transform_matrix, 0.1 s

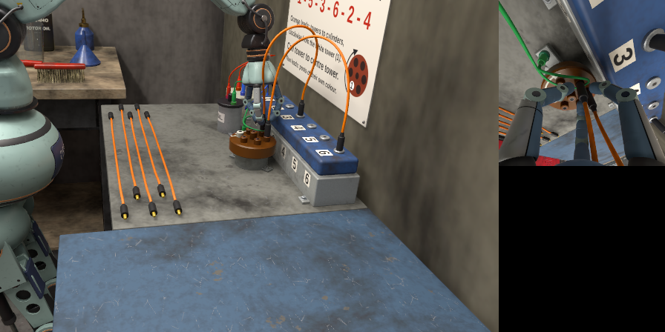R 619 -60 121, 11 -20 -97, 47 -85 23, 27, tips 0 -22 147, 19 11 146, -19 11 147. Base. Camera 192 -1217 552, 30 86 -42, 95 -29 8
matrix: 0.875 0.473 0.109 0.619 0.485 -0.851 -0.202 -0.060 -0.003 0.229 -0.973 0.121; gripper: 0.027; thumb: 0.000 -0.022 0.147; index: 0.019 0.011 0.146; middle: -0.019 0.011 0.147
base: 0.000 0.000 0.000

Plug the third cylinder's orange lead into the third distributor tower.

matrix: 0.874 0.473 0.109 0.618 0.485 -0.851 -0.202 -0.061 -0.003 0.229 -0.973 0.120; thumb: 0.000 -0.021 0.146
